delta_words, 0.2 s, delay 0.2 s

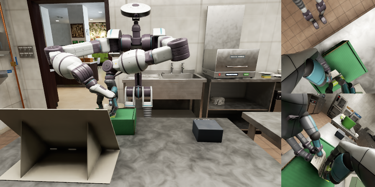R -193 335 812, -2 100 -4, 100 2 -3, 20, tips 22 38 153, 30 78 155, 6 79 155. L -183 313 883, -2 47 -88, -1 -88 -47, 0, tips 22 -49 153, 30 -66 154, 6 -67 154. Base. Camera 453, 0 27 96, 100 1 0

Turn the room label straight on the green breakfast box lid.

R down 1 tipaway 0 open 1t500499500i500499500m500500500 L up 3 near 1t500501500i500499500m500499500 B500500500
